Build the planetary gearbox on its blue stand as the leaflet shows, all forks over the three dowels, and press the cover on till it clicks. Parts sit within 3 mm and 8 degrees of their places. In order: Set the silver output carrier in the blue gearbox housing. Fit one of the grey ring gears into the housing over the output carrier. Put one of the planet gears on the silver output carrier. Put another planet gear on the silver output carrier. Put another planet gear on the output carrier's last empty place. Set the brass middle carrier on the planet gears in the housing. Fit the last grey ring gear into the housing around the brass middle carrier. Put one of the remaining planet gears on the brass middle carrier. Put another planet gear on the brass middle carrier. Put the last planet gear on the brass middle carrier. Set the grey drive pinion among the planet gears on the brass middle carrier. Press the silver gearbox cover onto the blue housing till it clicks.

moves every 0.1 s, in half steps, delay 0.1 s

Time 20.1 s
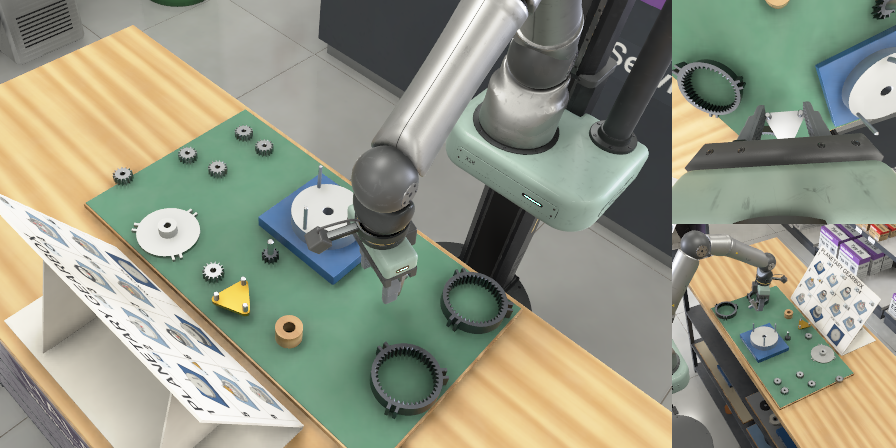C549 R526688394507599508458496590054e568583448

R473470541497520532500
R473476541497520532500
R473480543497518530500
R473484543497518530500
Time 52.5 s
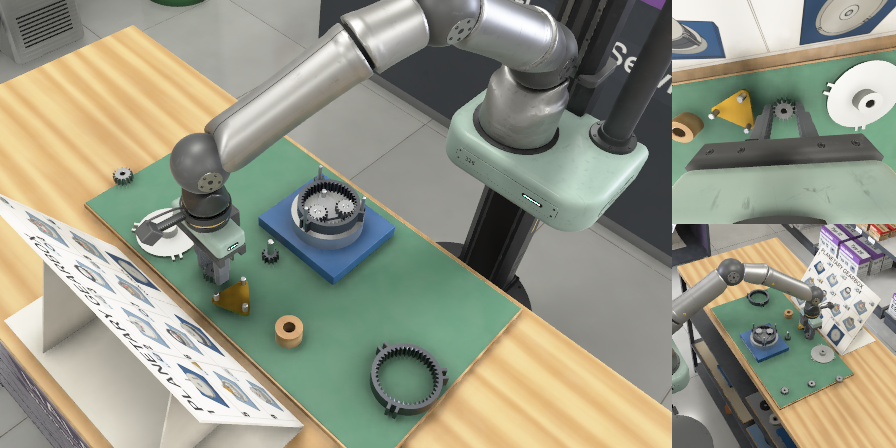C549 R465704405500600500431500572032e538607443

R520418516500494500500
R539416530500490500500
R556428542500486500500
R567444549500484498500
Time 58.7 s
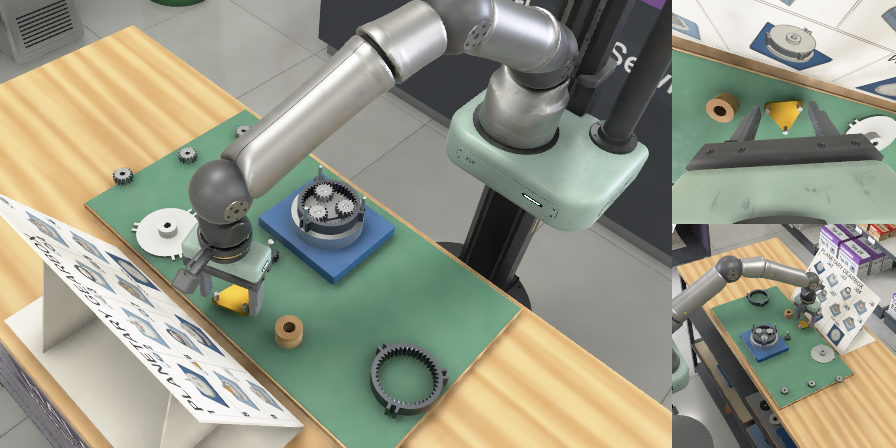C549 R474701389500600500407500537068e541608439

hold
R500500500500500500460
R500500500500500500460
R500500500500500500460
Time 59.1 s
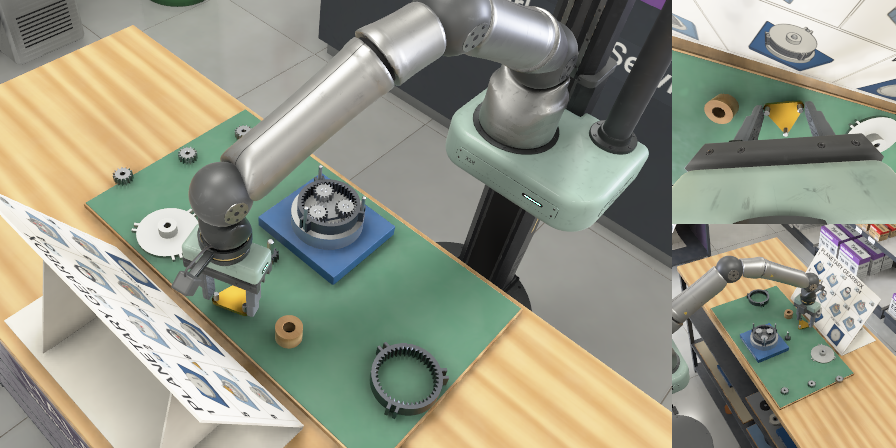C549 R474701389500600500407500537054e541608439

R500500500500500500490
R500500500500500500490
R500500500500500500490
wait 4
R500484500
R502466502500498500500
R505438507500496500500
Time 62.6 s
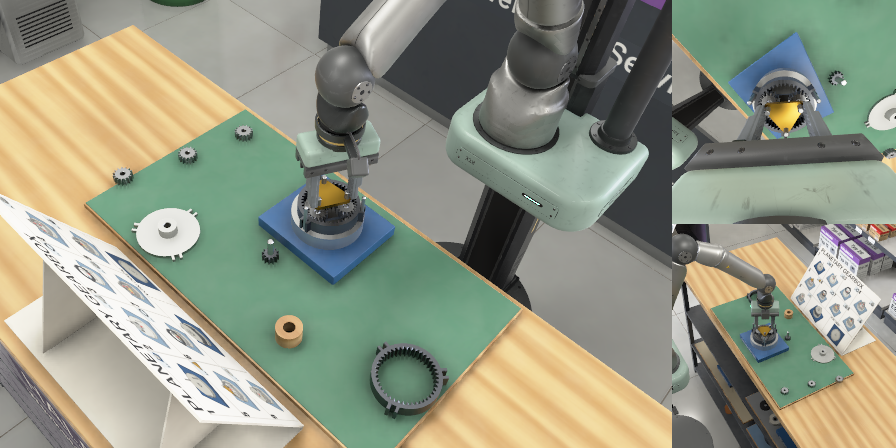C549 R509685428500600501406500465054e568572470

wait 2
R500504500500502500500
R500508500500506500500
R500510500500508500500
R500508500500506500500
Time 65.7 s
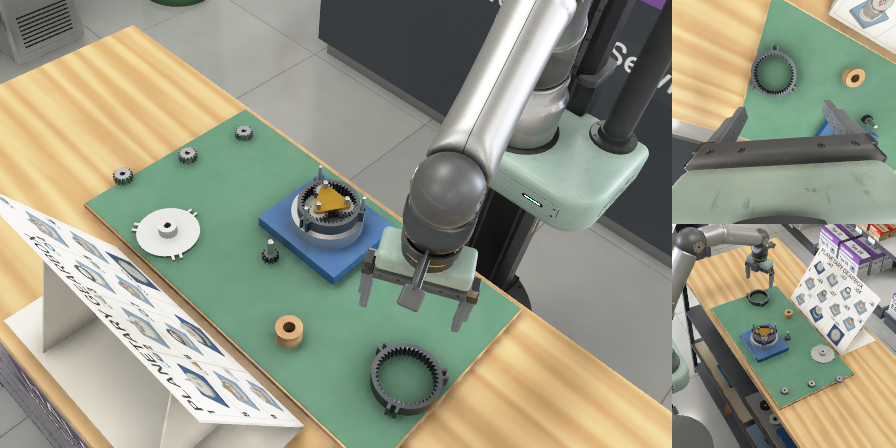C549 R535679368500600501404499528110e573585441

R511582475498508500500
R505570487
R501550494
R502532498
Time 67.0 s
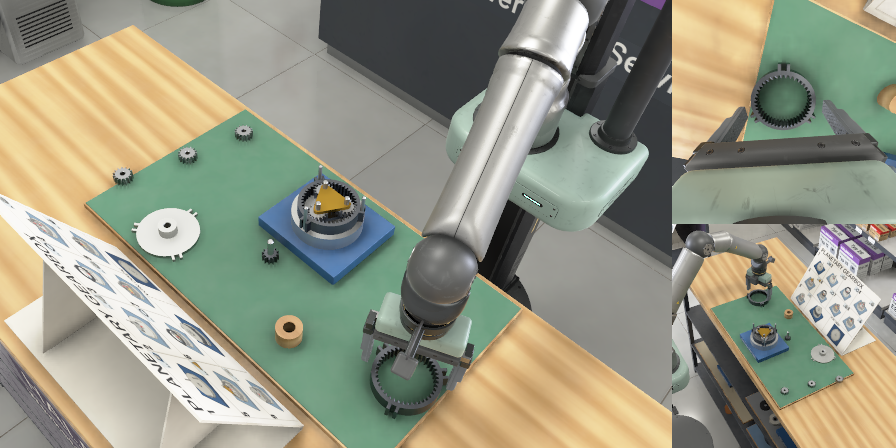C549 R537700363500600500405500532110e572593432

R500530498
R500522498
R500512500
hold
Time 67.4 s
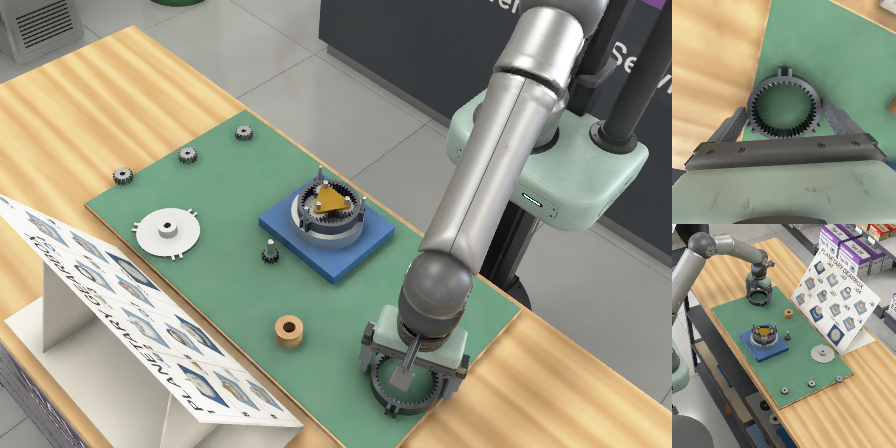C549 R537705363500600500405500532110e571596430

hold
R500500500500500500460
R500500500500500500460
R500500500500500500460
R500500500500500500490
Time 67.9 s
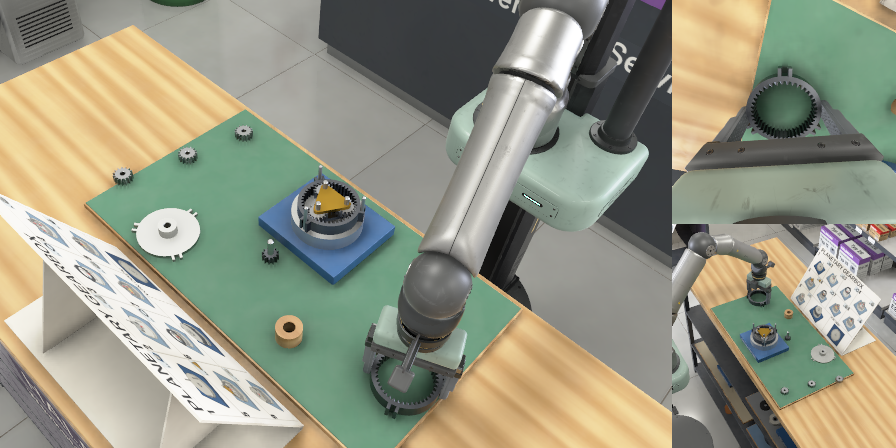C549 R537706363500600500405500532099e571596430

R500500500500500500490
R500500500500500500490
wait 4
R500484500
R498466504
R492438515498502500500
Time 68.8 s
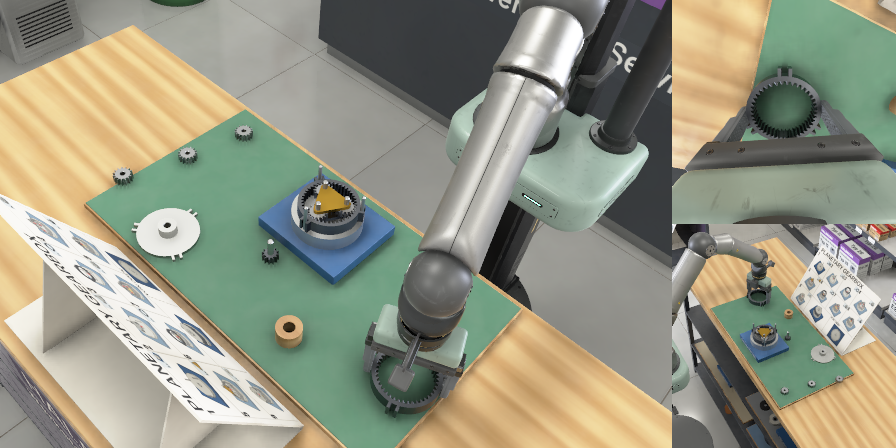C549 R537702363500600500405500532099e571595431

R487418531500506500500
R478418552500508500500
R470434569500510500500
R465448583500510500500
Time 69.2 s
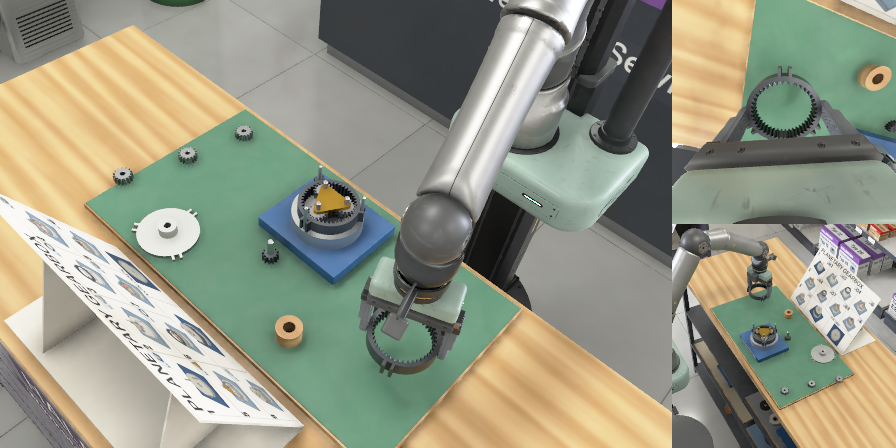C549 R533688372500600500407500536099e573587439

R464460589500512500500
R462470592502512500500
R460476592502512498500
R460482592500514498500
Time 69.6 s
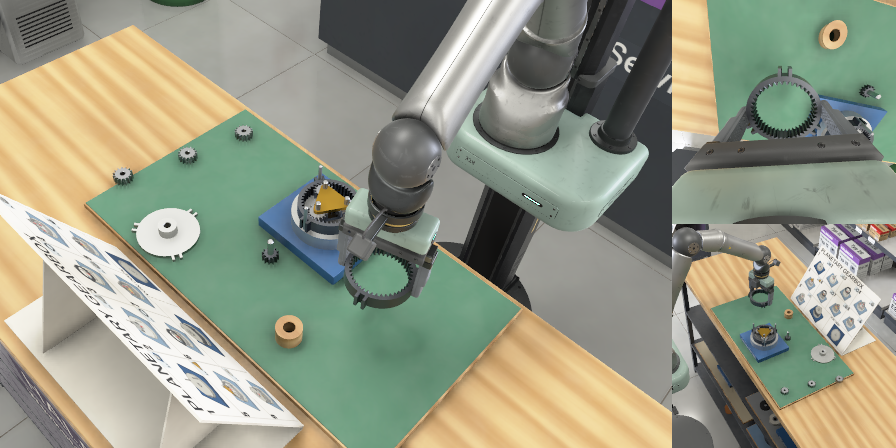C549 R525680392500600500410500544099e573578453

R460488594500514500500
R462490594500512500500
R462492594502512500500
R464496589502512500500
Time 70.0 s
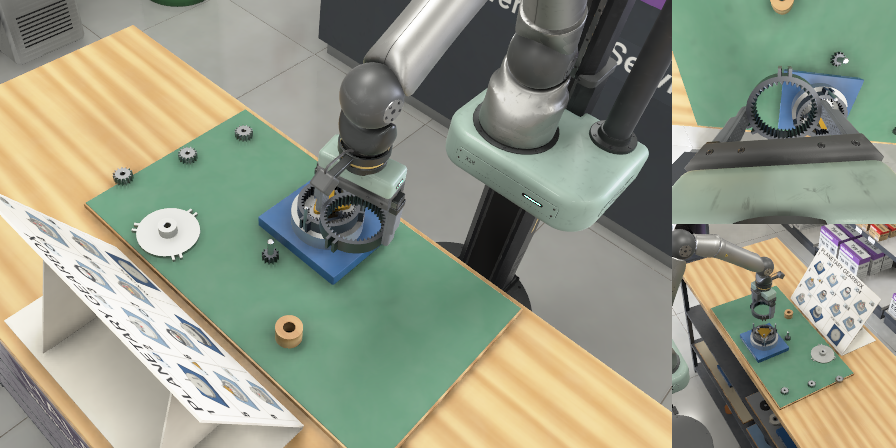C549 R515678415500600500416500554099e573572466

R468498577500510500500
R474498560500508500500
R483498542500506500500
R491502523
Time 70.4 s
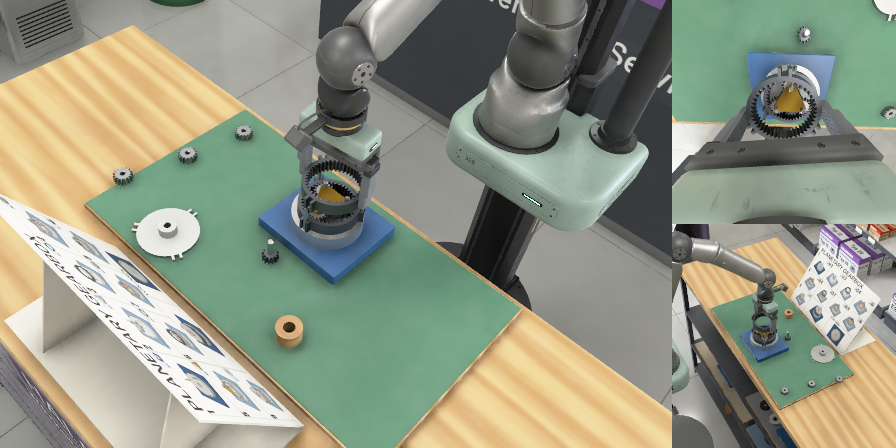C549 R509678429501600500420501560099e573571471

R497506510
R498506502
hold
hold
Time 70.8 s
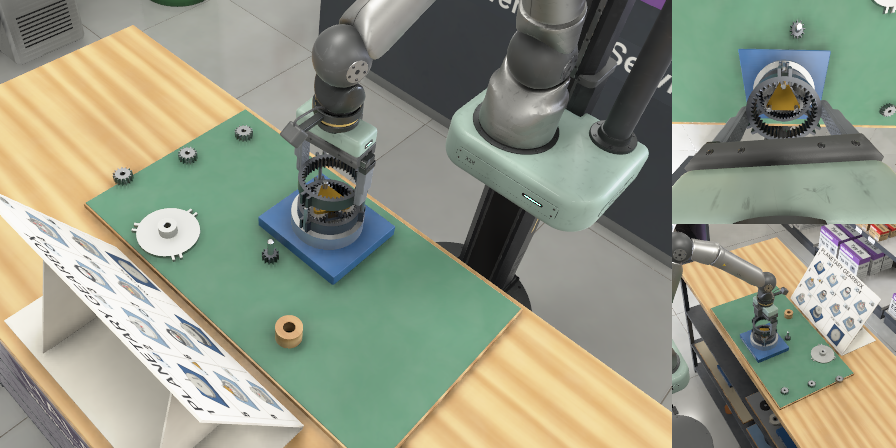C549 R508679430500600500420501560099e572571471

hold
R502502498
R502508500502500500500
R500510500
R500512500
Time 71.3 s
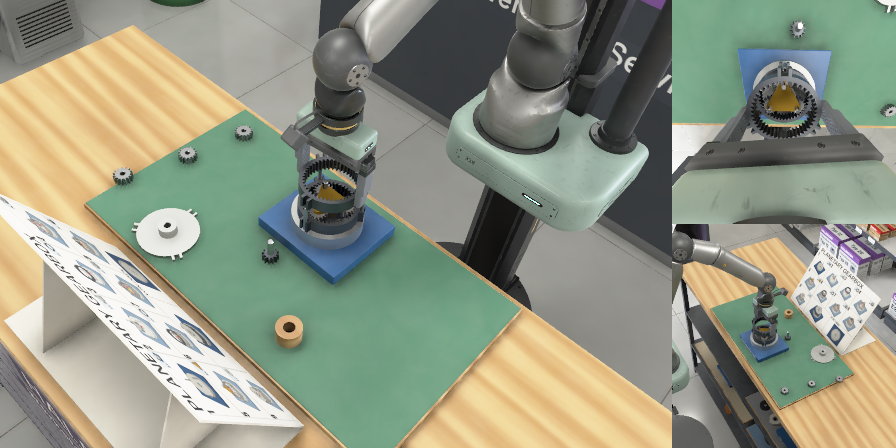C549 R508681430500600501420500560099e571571470

R500520500
R500528500500500500500
R500524500
R500518500
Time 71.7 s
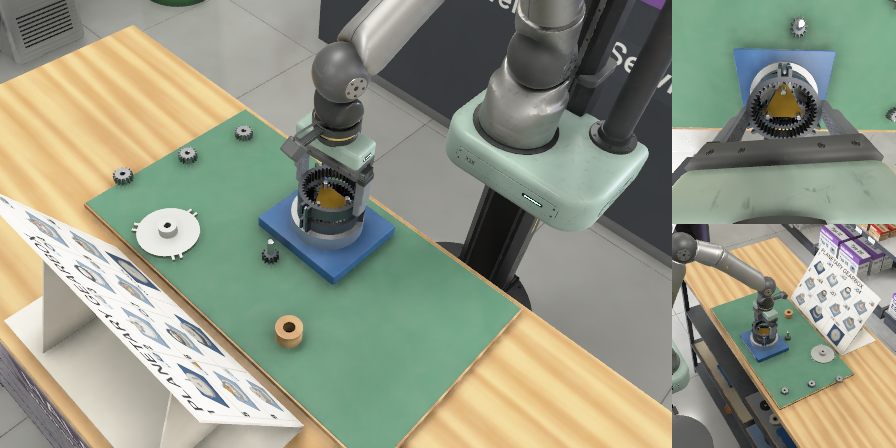C549 R508686430500600500420500560099e570572468

R500510500
R500502500
hold
hold
R500500500500500500511
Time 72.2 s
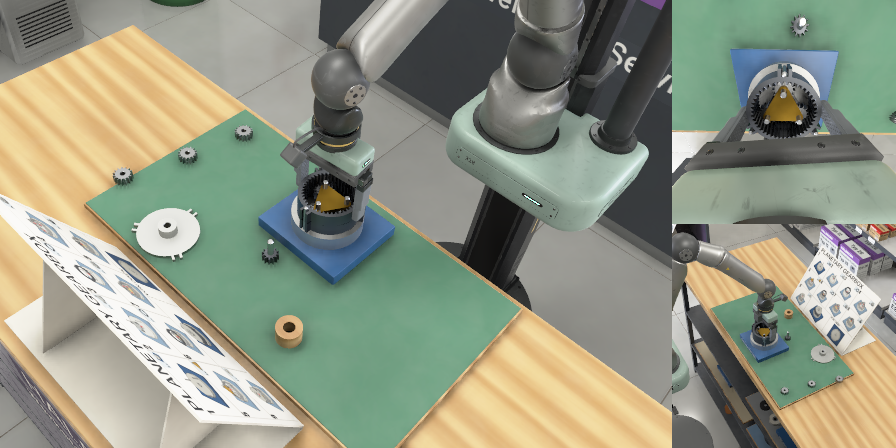C549 R508688430500600501420500560099e569573467

hold
hold
hold
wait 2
R500486500
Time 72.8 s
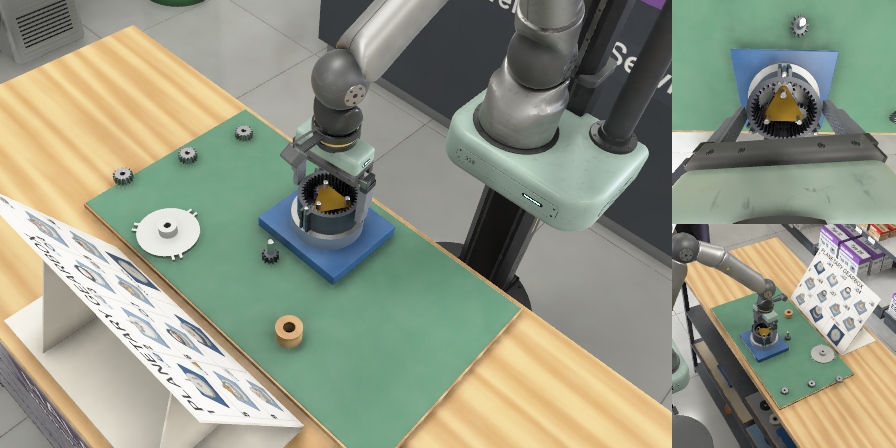C549 R508688430500600501420500560110e569573467

R498466502
R487442509
R474426517500500500460
R455428529500500500460
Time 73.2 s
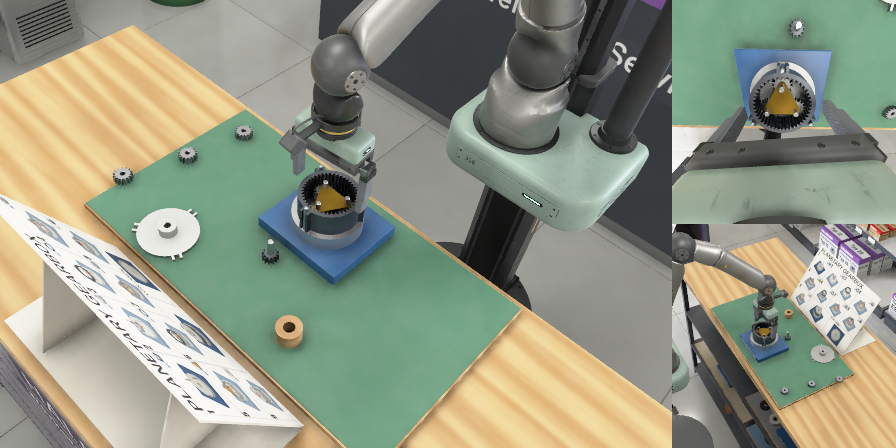C549 R507681431500600501420500560110e571572470

R437442540500500500460
R422460548500500500476
R418476552
R416490553
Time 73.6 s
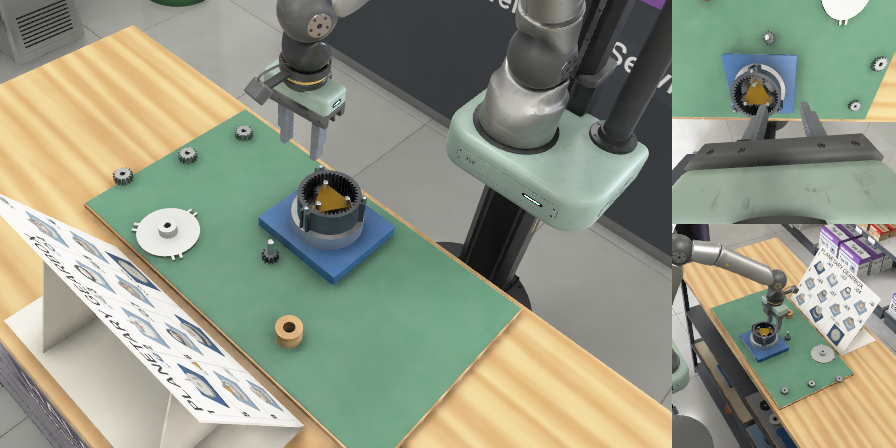C549 R494667439500600500420500560046e569571474

R414498553e449524488
R414506553
R416512551
R418522554
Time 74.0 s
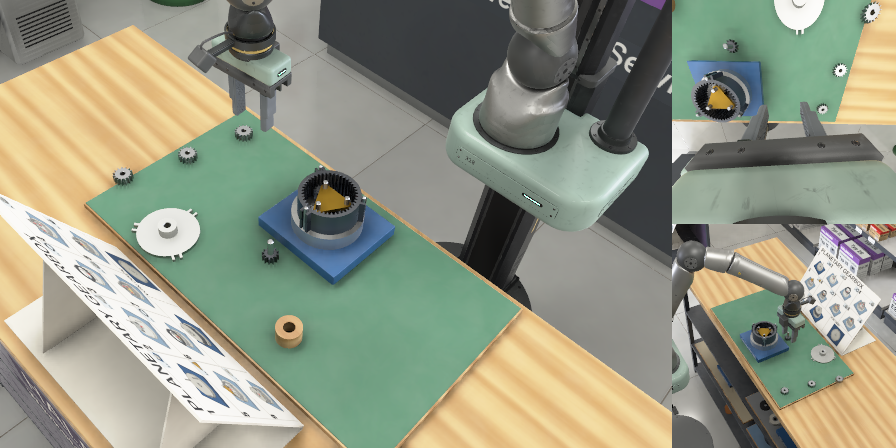C549 R473667452500600500420500560046e554578472

R420532552
R424544548
R431556543
R444572534
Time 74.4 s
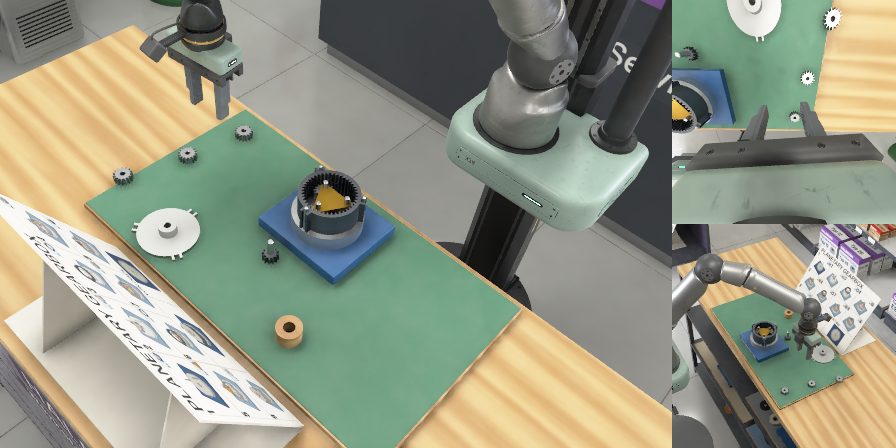C549 R457673462500600500420500560046e542586472

R457582526
R474578517
R487568509
R496550504
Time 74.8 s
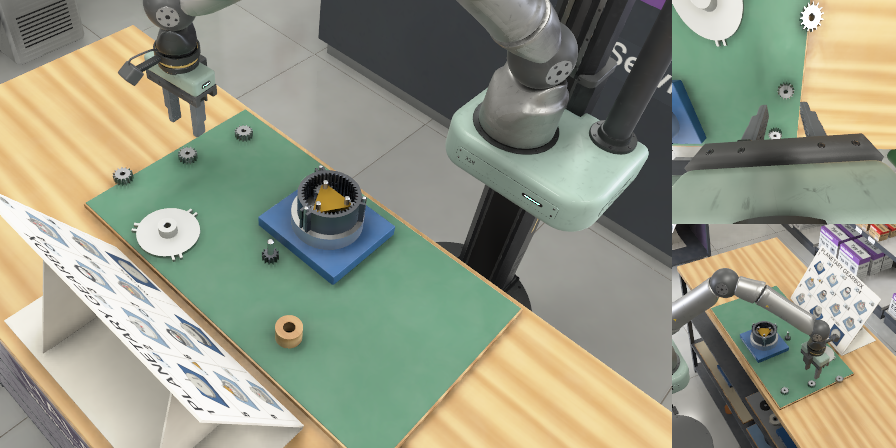C549 R447690468500600500420500560046e530596473

R498532502498500500500
R500514500
R500504500
hold
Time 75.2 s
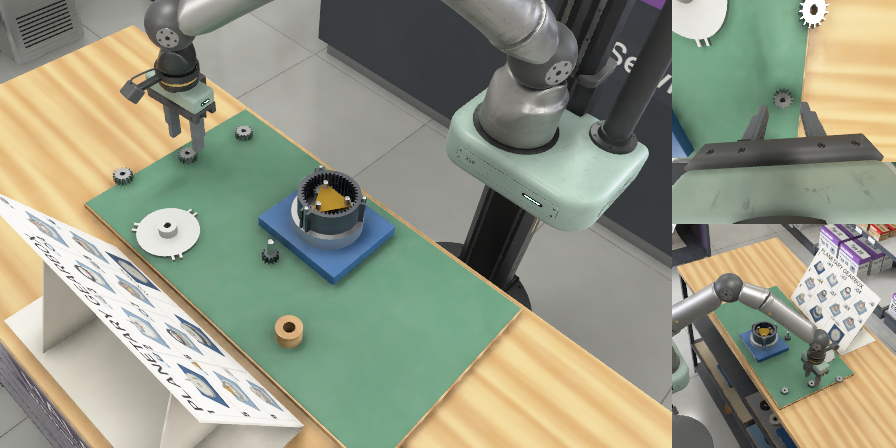C549 R446698469500600500420501560046e527599473

hold
R500506498500504500500
R500512498500506500500
R498518496500510500500
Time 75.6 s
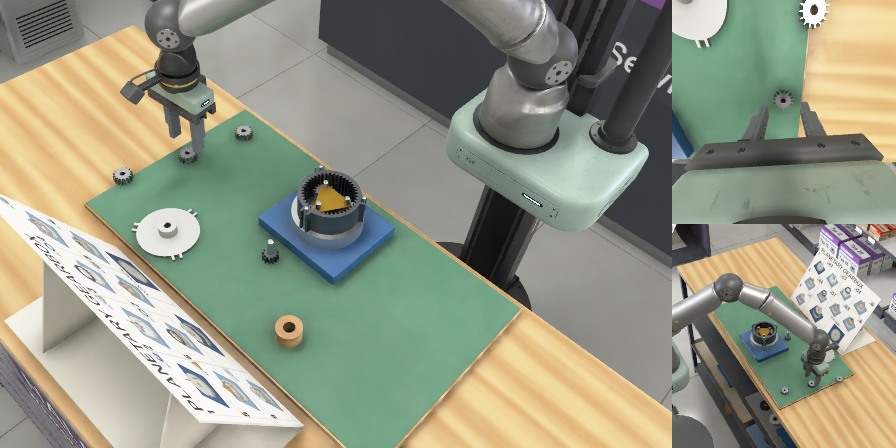C549 R447699469500600500421501561046e527600473

R498524496500514500500
R498524496500510500500
R500518498
R500512500500502502500
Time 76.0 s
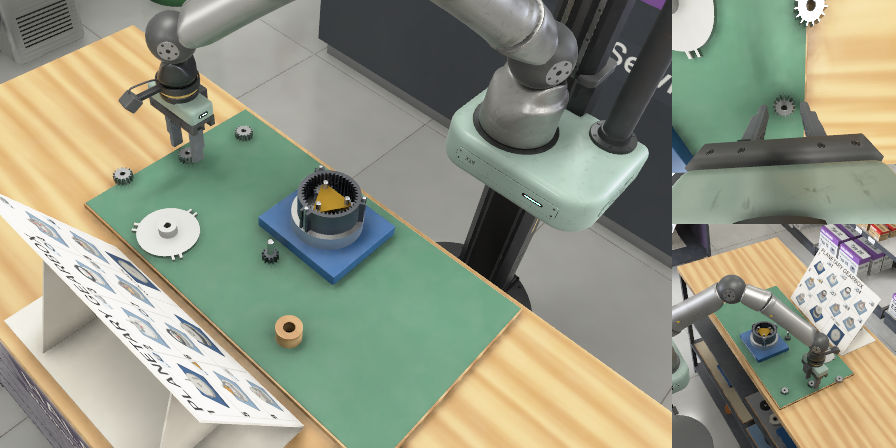C549 R446703468500600499426501567046e526602472

hold
hold
R500500500500500500460
R500500500500500498460
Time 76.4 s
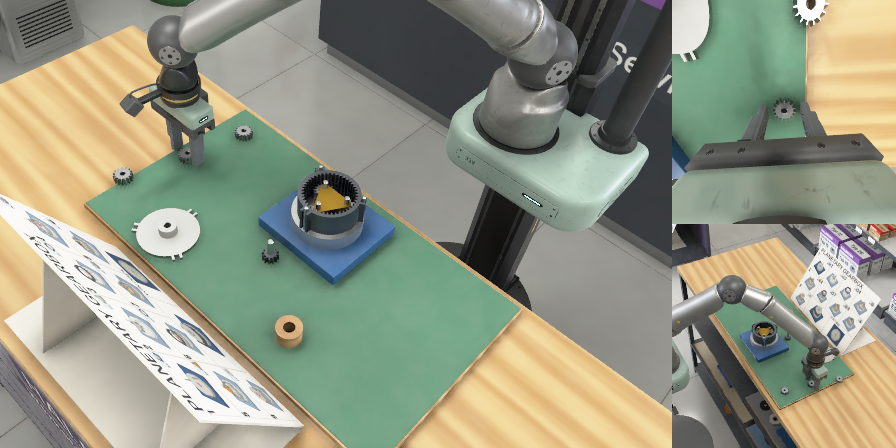C549 R446705468500600499426500567046e525602471

R500500500500500498460
R500500500500500500490
R500500500500500502490
R500500500500500500490
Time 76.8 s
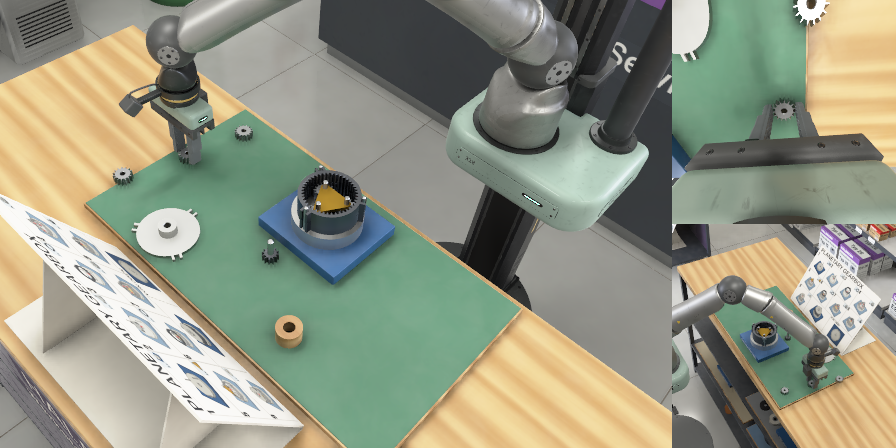C549 R446705468500600499426500567032e525602471

hold
hold
hold
hold
R500486500
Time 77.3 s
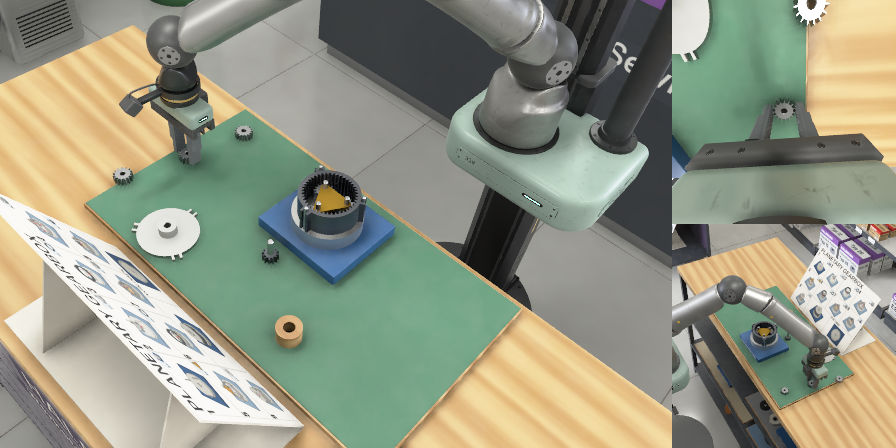C549 R446705468500600499426501567032e525602471

R502466498
R513442491
R526426481502498500500
R546428465e554450484
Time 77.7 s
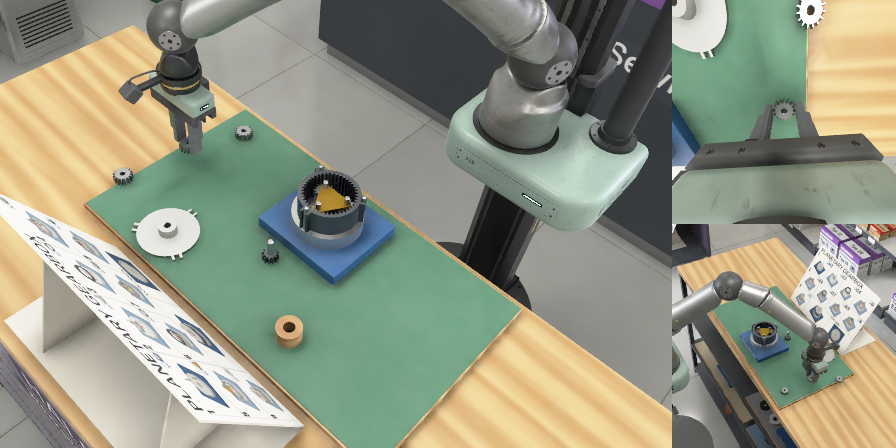C549 R448695467500600500426500567032e528599472

R561440452500496500500e562448481
R572454447
R576464444500496498500
R579474440500496498500
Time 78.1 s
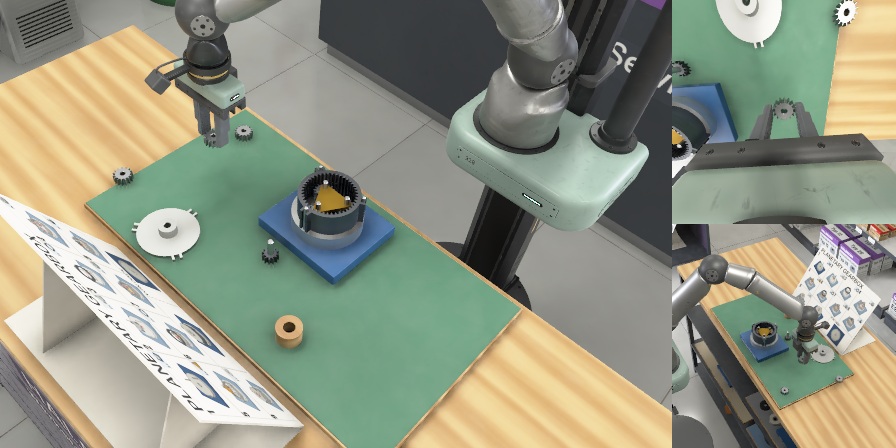C549 R465682455500600500424500565032e545585468

R579482440500496500500
R579486440500496500500
R579490438500496498500
R581494440500496498500
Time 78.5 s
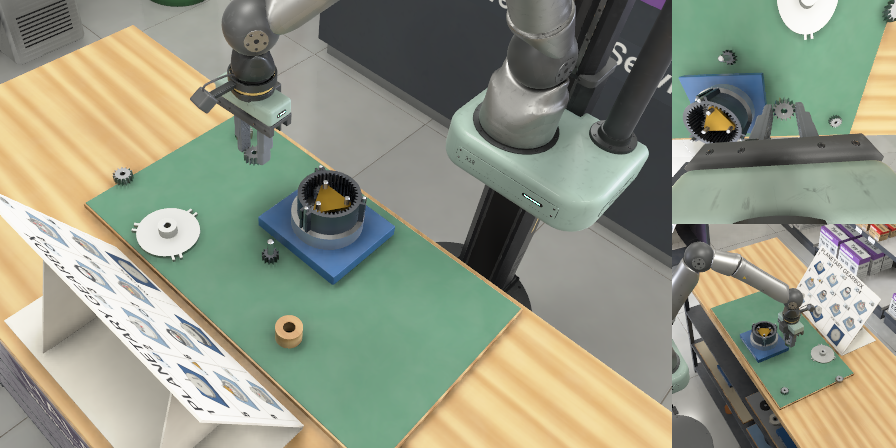C549 R480679443500600500422500563032e555579467

R579496442500496500500
R572496445500496500500
R564498450
R550500463498498498500
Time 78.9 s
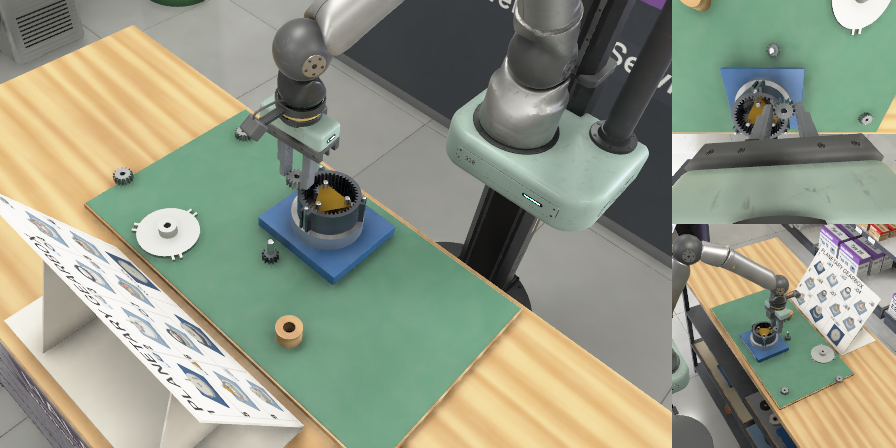C549 R499678429500600500421500561032e567574466

R535500474
R518506486500498500500
R507510495
hold
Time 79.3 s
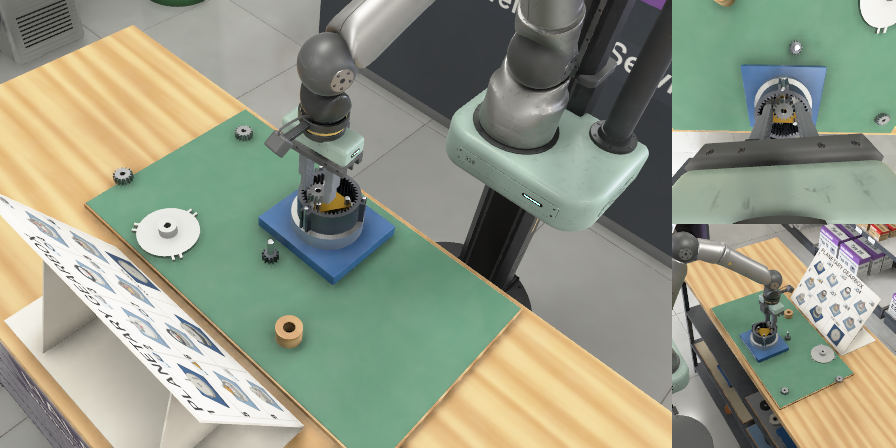C549 R504680425500600500420500560032e569573466

R500502500
hold
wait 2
R502504500500500498500
R502508500
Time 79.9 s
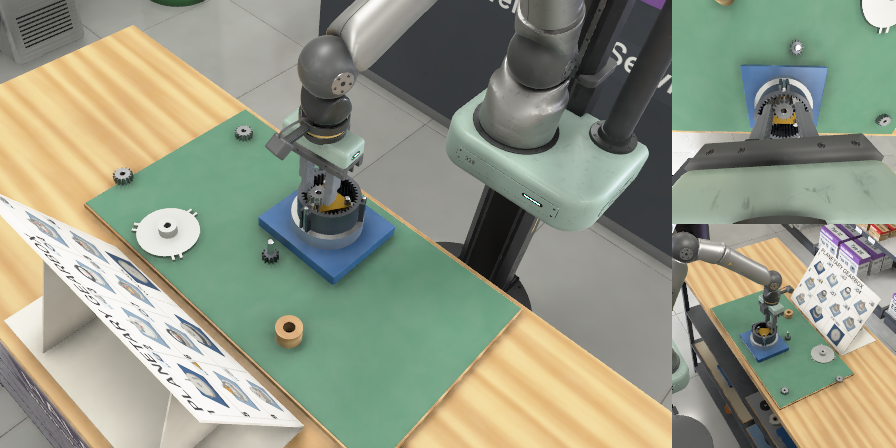C549 R504680425500600500420500560032e569574466

R500510498
R500512498
R500512500
R502510500
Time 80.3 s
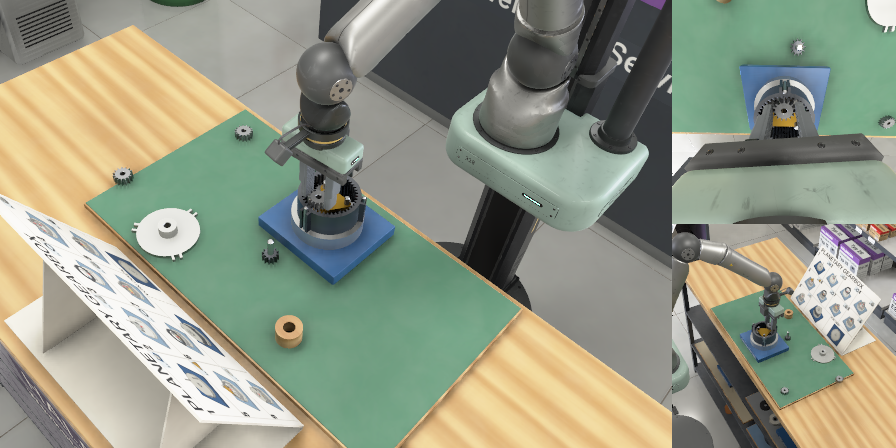C549 R504683425501600500420501560032e568574465

R500506500
hold
R500500500
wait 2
R500500500500500500510
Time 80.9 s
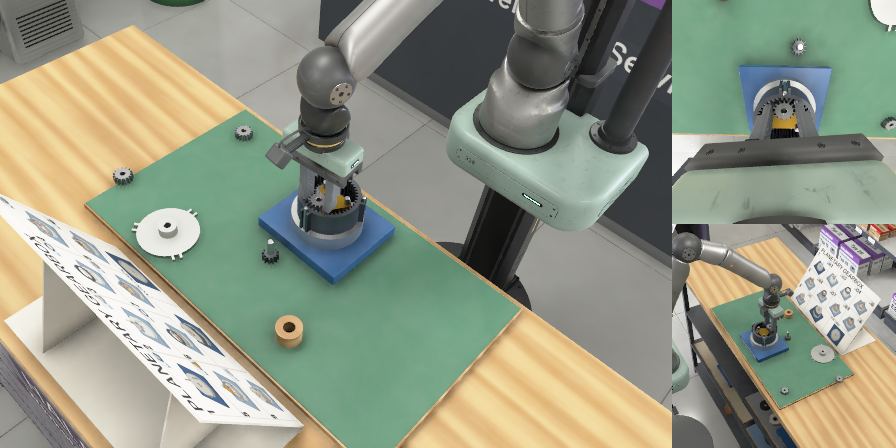C549 R504684425501600500420501560032e568575464

R500500500500500500507
hold
hold
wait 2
R497492506
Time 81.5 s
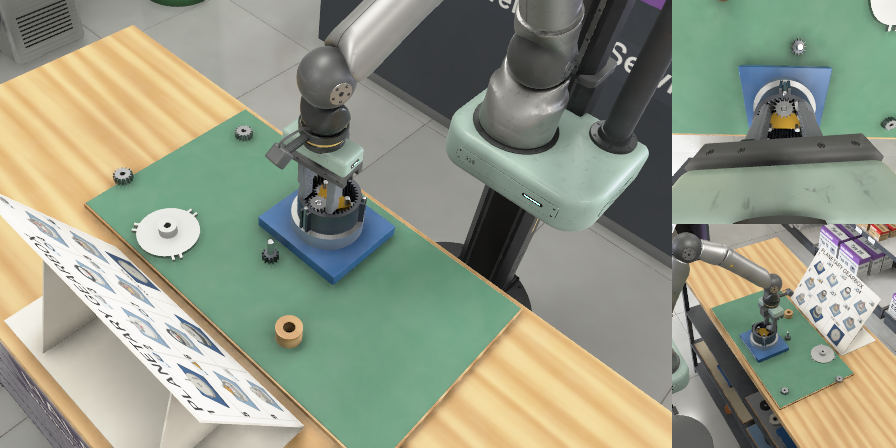C549 R504684425501600500420501560039e568575464

R490482515500502500507
R478482538
R465488561500504500500
R455494578500504500500
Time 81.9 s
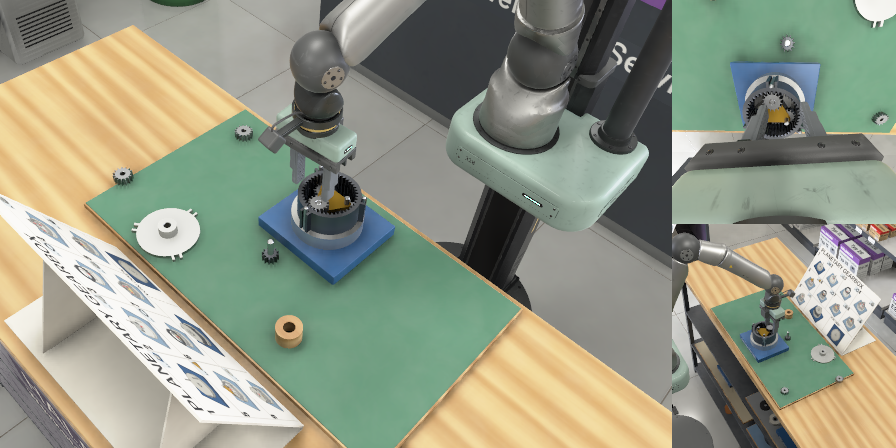C549 R501681431501600500420501560046e568574466

R453498583500504500500
R451500585500504500500
R451504585500506500500
R451508585500506502500
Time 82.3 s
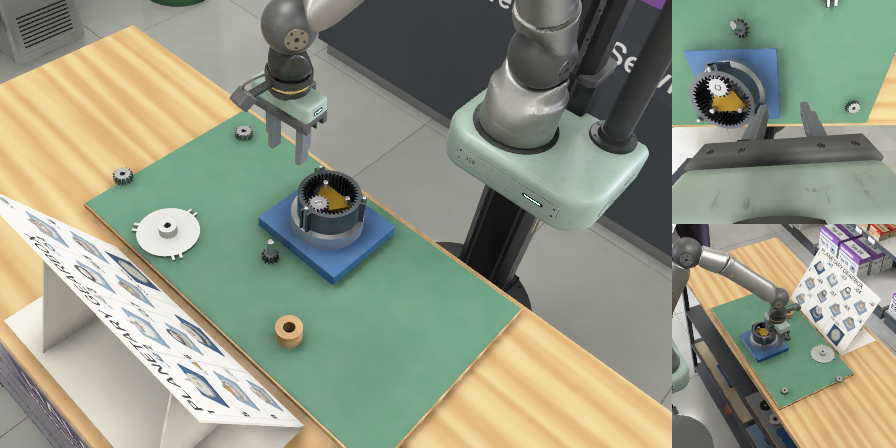C549 R490680450501600499423501563046e564574471

R451510585502504502500
R451514583502504500500
R453522581500506500500e459520508
R455530580
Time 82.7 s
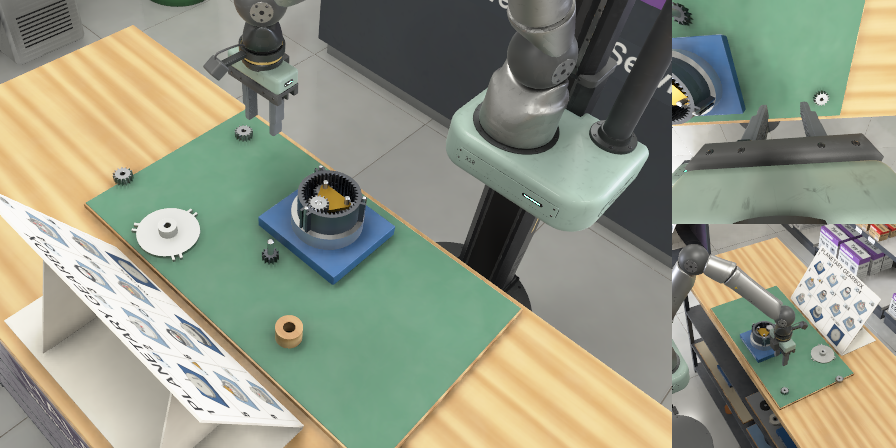C549 R479683468501600500425500566046e556576475

R458538574500504502500
R466548557
R478550538502502500500
R490542519
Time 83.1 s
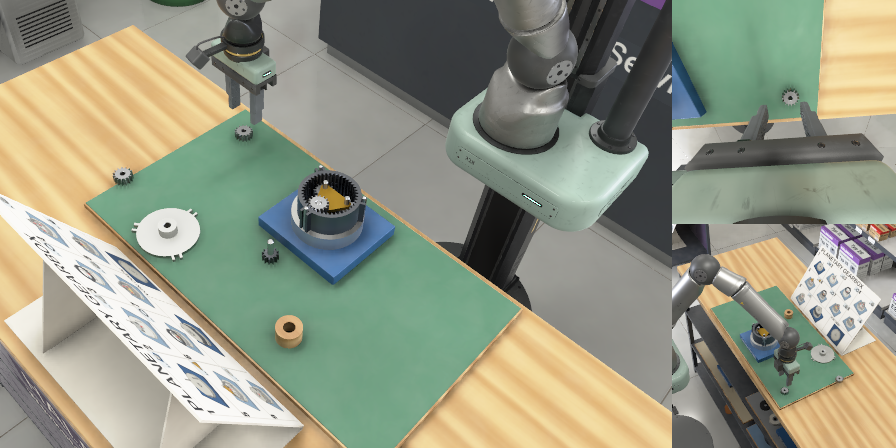C549 R470693483500600500427500568046e546582477

R495530508
R500514502
R500504500
hold
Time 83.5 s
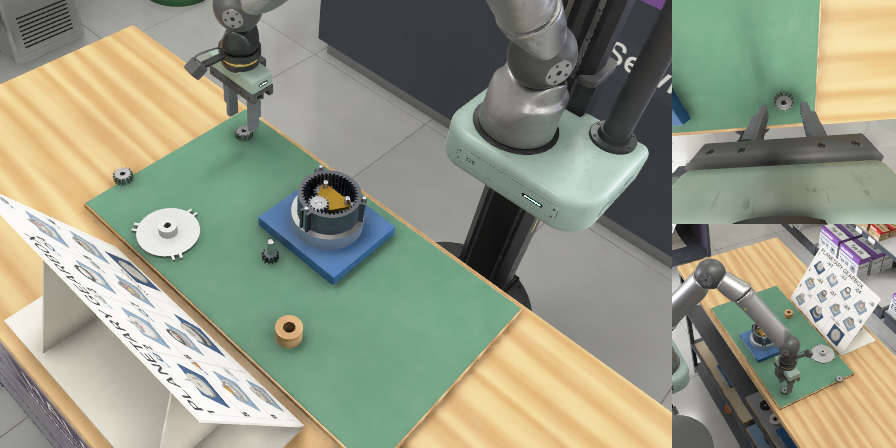C549 R469698485500600500427500568046e541585478

hold
R500514500
R502526500
R502532500
R500526502
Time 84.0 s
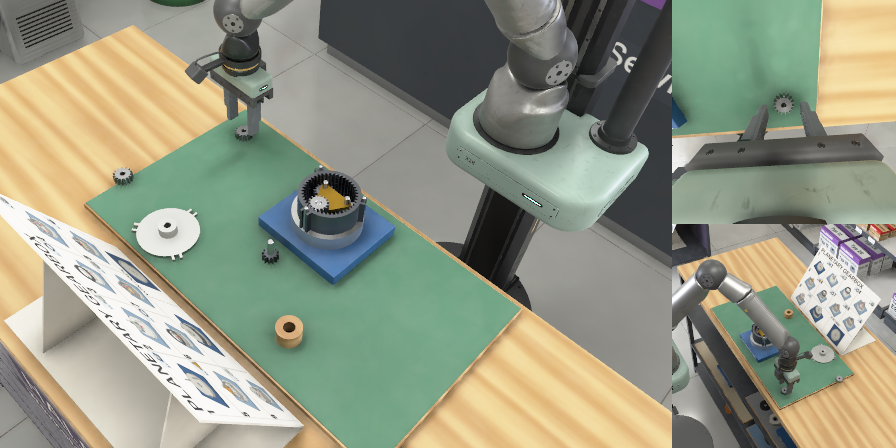C549 R469701485500600500427500568046e540586477

R500516502
R500506500
hold
R500500500498500500460
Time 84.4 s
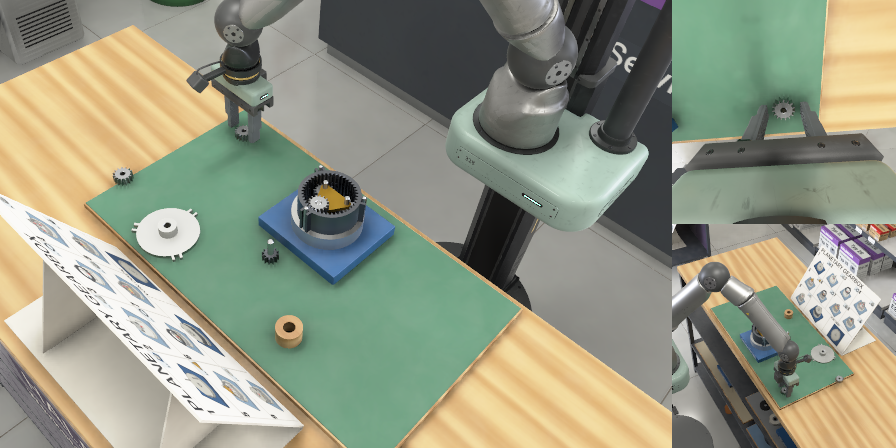C549 R469705485500600500427500568046e538588477

R500500500498500500460
R500500500500500500468
hold
hold
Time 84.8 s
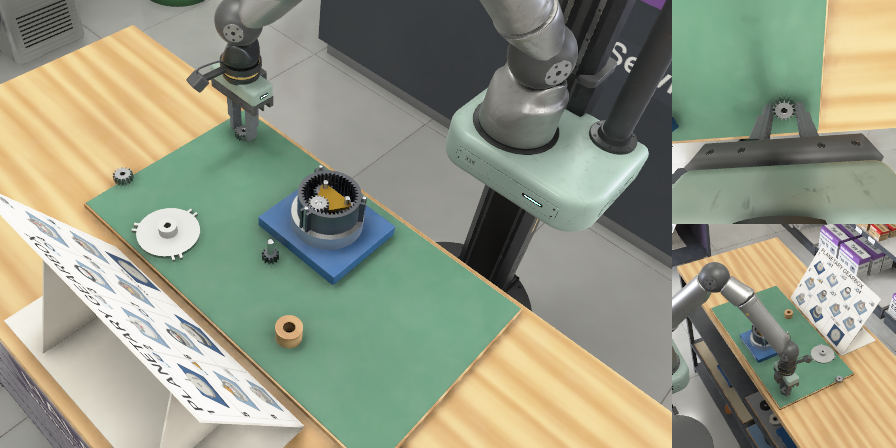C549 R469705485500600500427500569032e538588477

hold
R500486500
R500466498
R507442491500502500500
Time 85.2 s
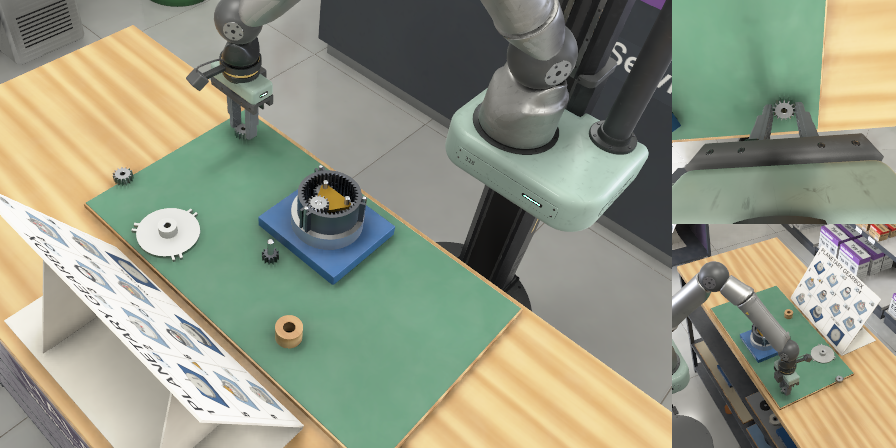C549 R469703485500600500427500568032e539587478

R516424480500504500500
R532422463500506500500
R544432446500508500500
R551446437500510498500
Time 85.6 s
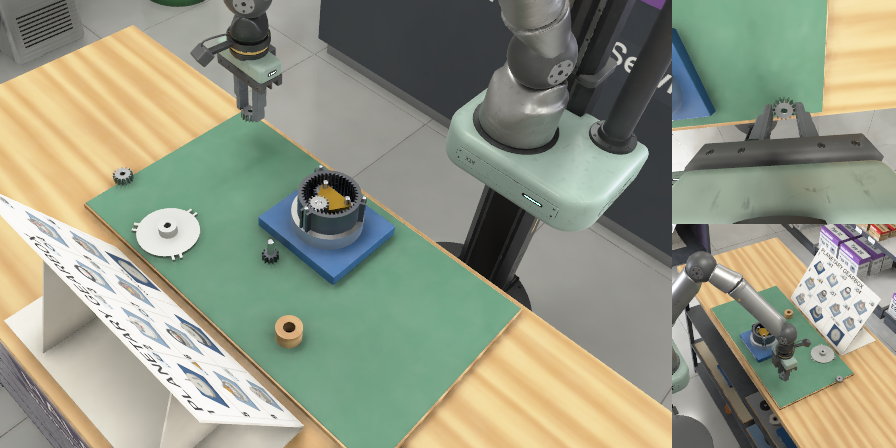C549 R475687478499600500430500571032e549580477

R556458432500510498500
R558468426500510500500
R560476424500512500500
R560484424500512498500
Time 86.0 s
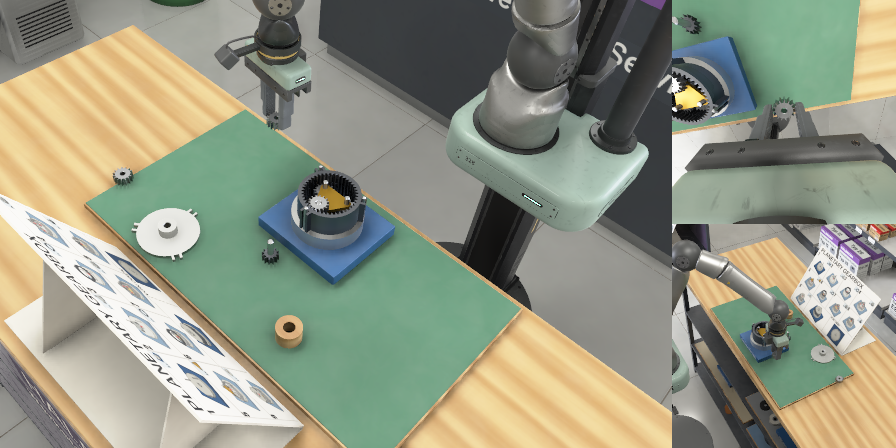C549 R489677461500600500437500577032e565572476

R563488422500512498500
R563492422500512500500
R563496422500512500500
R560498424500512500500
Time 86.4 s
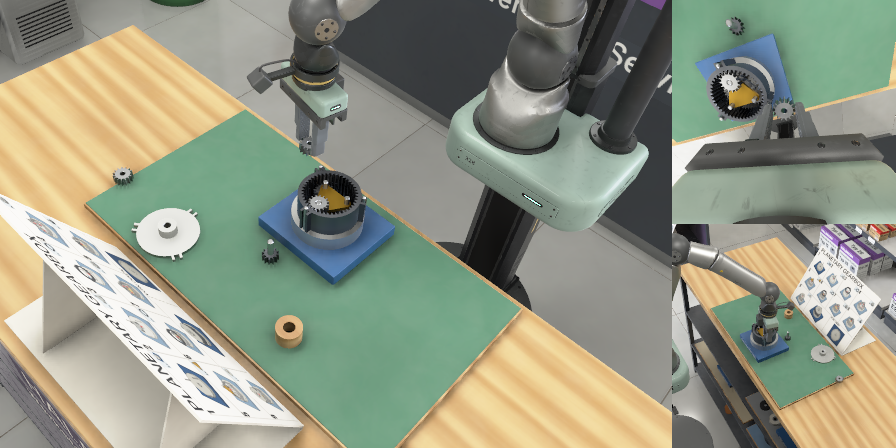C549 R501676446500600500443500582032e572570475

R556502428500510500500
R549508439498508500500
R537514454498508498500
R521516474
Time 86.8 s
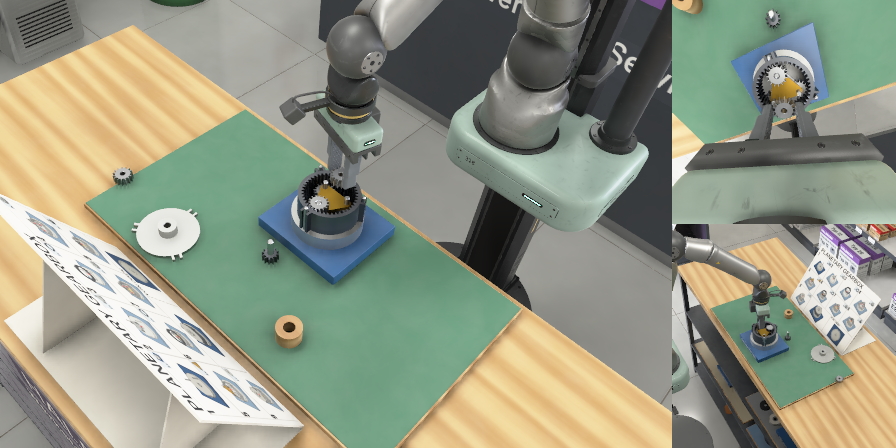C549 R513677431500600500450500586032e577569473

R507518491
R500512498
R500504500
hold
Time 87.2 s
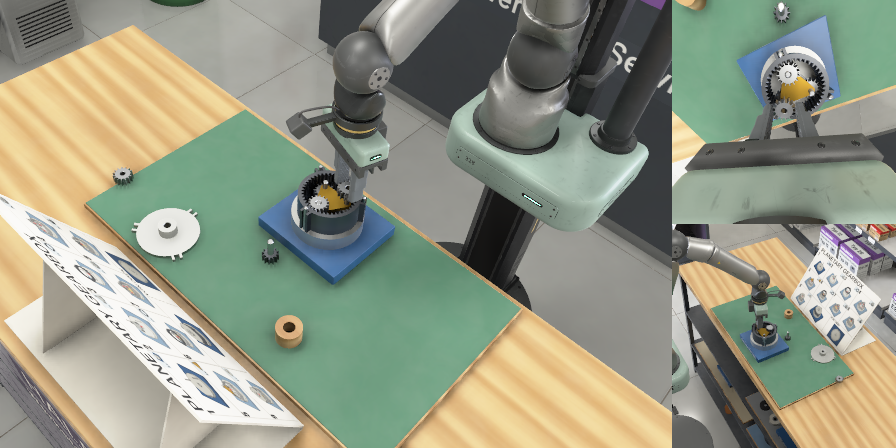C549 R515680429501600500451501587032e577570470

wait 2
R500506502
R500514502
R500516500
R500516500
